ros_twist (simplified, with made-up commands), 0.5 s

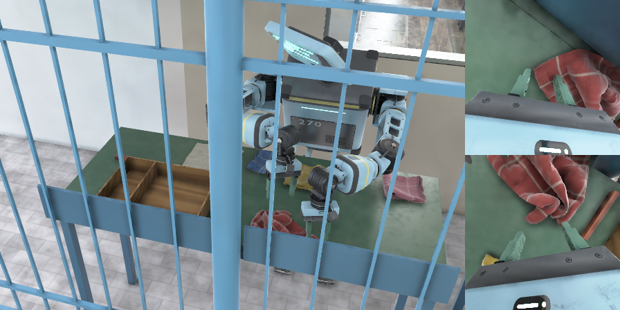R 573 -82 97, 21 0 -98, 56 -82 12, 75. L 678 64 37, 13 3 -99, 33 -95 1, 46. Base. Camera 1865 113 1170, -79 -22 -58, -27 96 0

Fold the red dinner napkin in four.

right_twist: {linear: {x: 0.000, y: 0.000, z: 0.000}, angular: {x: 0.00, y: 0.00, z: 0.00}}
right_gripper: {position: 0.075}
left_twist: {linear: {x: 0.000, y: -0.006, z: 0.001}, angular: {x: -0.02, y: 0.05, z: 0.17}}
left_gripper: {position: 0.046}
cmd_vel: {linear: {x: 0.000, y: 0.000}, angular: {z: 0.000}}
